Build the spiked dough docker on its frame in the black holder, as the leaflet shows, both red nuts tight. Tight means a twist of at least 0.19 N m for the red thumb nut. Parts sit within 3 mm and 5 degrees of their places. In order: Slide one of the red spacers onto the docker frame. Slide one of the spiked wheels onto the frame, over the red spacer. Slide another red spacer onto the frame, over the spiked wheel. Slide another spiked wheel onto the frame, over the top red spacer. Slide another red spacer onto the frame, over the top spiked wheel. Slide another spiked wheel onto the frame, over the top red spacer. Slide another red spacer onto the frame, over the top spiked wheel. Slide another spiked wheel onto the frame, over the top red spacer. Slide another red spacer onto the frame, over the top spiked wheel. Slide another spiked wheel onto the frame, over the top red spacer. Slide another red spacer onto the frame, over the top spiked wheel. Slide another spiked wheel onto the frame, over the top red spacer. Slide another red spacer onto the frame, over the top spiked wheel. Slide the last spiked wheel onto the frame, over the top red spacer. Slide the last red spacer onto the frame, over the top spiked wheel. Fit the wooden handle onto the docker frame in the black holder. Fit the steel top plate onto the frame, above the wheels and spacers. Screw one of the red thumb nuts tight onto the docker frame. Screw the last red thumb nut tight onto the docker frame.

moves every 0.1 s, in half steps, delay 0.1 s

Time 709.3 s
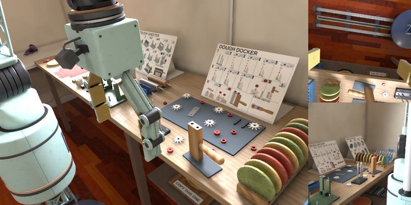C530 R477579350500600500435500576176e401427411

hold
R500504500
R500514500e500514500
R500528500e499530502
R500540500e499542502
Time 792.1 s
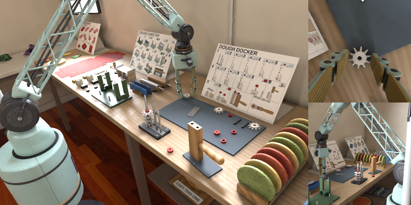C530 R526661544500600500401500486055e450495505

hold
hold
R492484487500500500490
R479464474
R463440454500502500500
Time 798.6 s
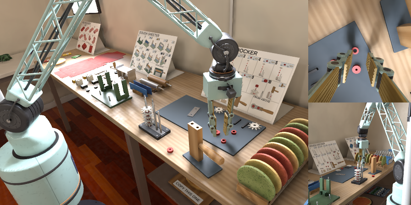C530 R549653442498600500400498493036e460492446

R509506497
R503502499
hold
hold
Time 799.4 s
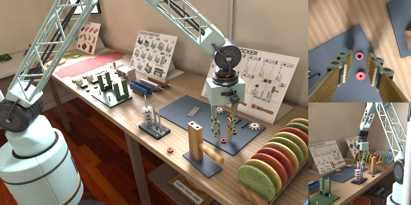C530 R552658440500600500400500493036e464496445

R500510500
hold
hold
R500498500498500499476
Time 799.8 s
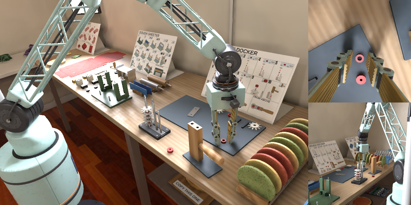C530 R552661440500600500400500493036e465497445

R500500500
hold
R500502500
hold
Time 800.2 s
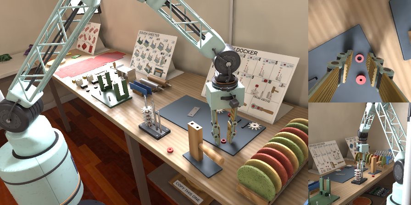C530 R552661440500600500400500493036e465497445

hold
hold
hold
hold
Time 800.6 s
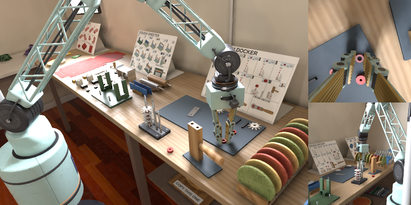C530 R552661440500600500400500493020e465497445

hold
R492478504500500500490
R482456509
R461434519
R444430530
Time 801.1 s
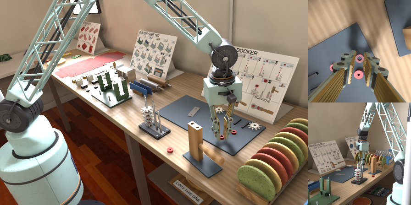C530 R549655442501600500400501493020e462494446

R431426535
R427428538
R423434540
R420436540
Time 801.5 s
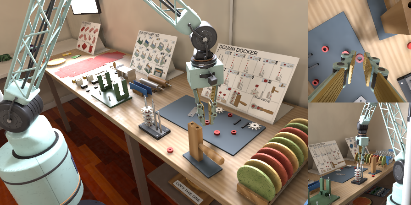C530 R535640449503600499400503493020e445480450

R417440541
R416442543
R413446543
R412450545
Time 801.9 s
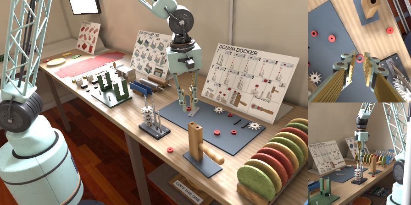C530 R517627459503600499400503493020e427468455

R411454546
R410456545
R408462547
R407468549
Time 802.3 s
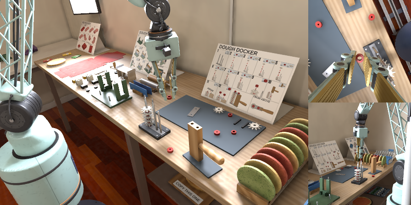C530 R499617468503600499400503493020e408459458

R408480547
R413492543
R431504535
R449512526
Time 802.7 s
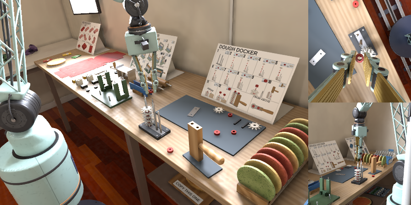C530 R480614478503600499400502493020e391454461

R470516516
R484514509
R493508503
hold
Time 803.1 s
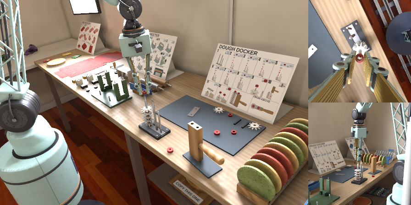C530 R474617482501600499400501493020e388453461

hold
hold
R499510502
R499520502
R502528501
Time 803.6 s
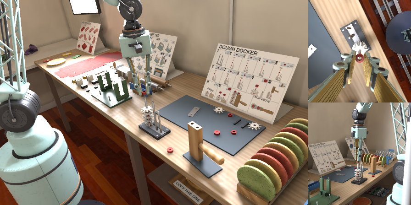C530 R474617481500600500400500493020e389453462

R500530500
R500542500
R500550500
R500552500
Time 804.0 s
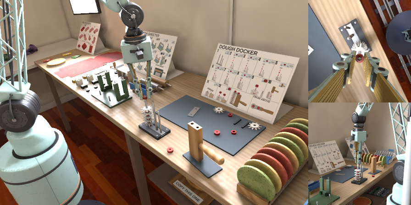C530 R474624482500600500400500493020e394455463

R498548499
R500534500
R500520500498500499514
R499508502
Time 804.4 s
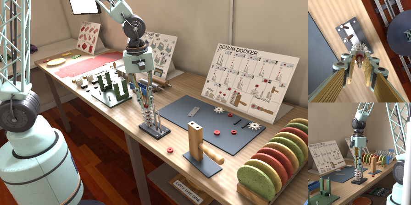C530 R474634482500600500400500493020e402458465

hold
hold
hold
hold
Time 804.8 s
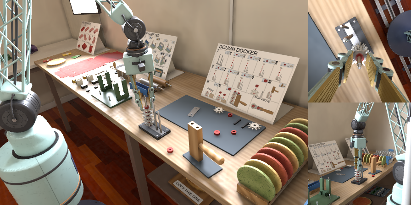C530 R474635482500600499400500493034e403458465

R500476500
R503452499
R509424501502498501500
R526416505502494501536
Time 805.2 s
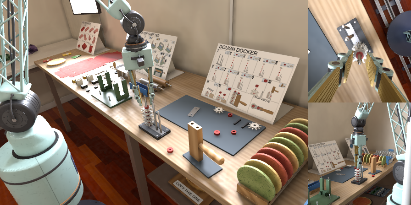C530 R474628482501600499400500493034e399456464

R550424512499490502500
R575450517499488502500
R598482522499488502500
R604504521500488500500
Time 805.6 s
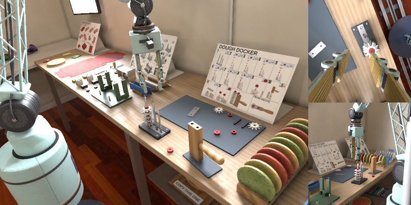C530 R486614484500600499401500485060e395455463

R607522523500486500500
R604534521501486498500
R601542522502488497500
R598548522501488496500
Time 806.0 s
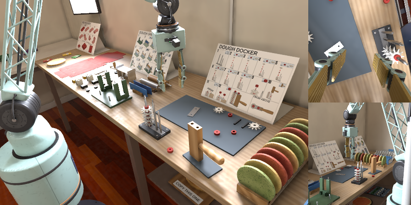C530 R508619489498600499403498476070e415463467

R598552522501486496500
R596556521501486496500
R595560520502488494500
R592562521502488494500
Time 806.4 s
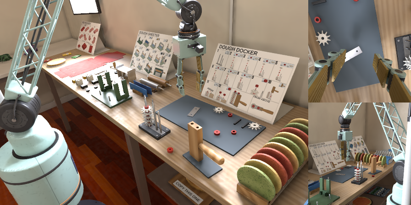C530 R529630493497600499406497467070e435474472

R588564520502486494500
R588566520502486494500
R584568518502488494500
R575566517502490494500
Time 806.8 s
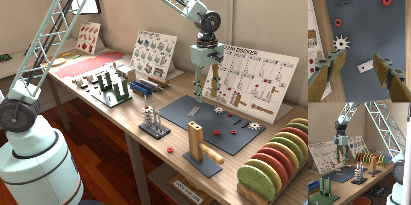C530 R548643497498600499409498458070e453488476

R560556514502492494500
R544544510502494494500
R526528505
R517518504
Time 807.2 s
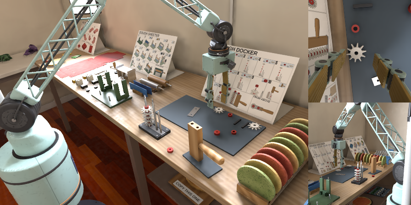C530 R559653499499600499412499453070e465500478

hold
R502502501501500498500
hold
hold
